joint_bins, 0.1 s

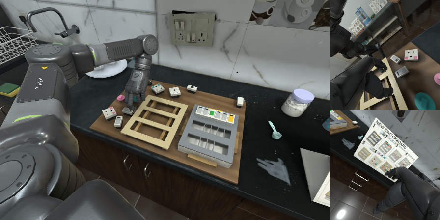R joints -33 69 69 120 91 -89 -1, 307 -464 225, 0 0 -100, 97 24 0, 96, tips 15 -12 123, 21 106 124, 4 106 125, -13 107 122, -28 104 102. L joints 92 64 -98 76 111 -115 -148, 376 448 94, 1 0 -100, 96 29 1, 55, tips 15 -12 124, 24 -82 126, 7 -82 125, -10 -40 66, -22 -39 60. Torso joints 309. Base. Head 38 44. Camera 69 50 542, 54 44 -72, 61 -79 -2

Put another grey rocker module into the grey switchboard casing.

128 128 128 128 128 128 128 255 128 128 128 128 128 128 128 128 128 128 128 128 128 128 128 125 132 127 127 124 130 122 147 128 128 128 128 128 128 128 128 128 128 128 128 128 128 128 128 128 128 128 128 128
